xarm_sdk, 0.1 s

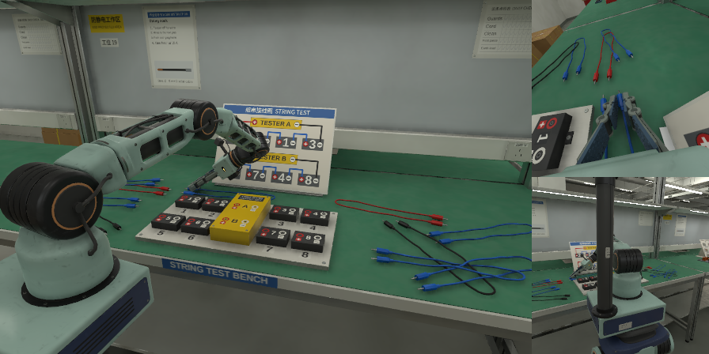R 658 169 871, -16 80 -57, 98 20 0, 12. Base. Camera -297 -491 1357, 86 35 -37, 38 -93 -1
arm.set_servo_cartesian([657.7, 169.5, 871.4, 179.5, -54.9, 101.8])
arm.set_gripper_position(74)
base.move(0.0, 0.0, 0.0)

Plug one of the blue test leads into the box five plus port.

arm.set_servo_cartesian([659.1, 169.6, 881.4, 179.3, -54.5, 101.8])
arm.set_gripper_position(3)
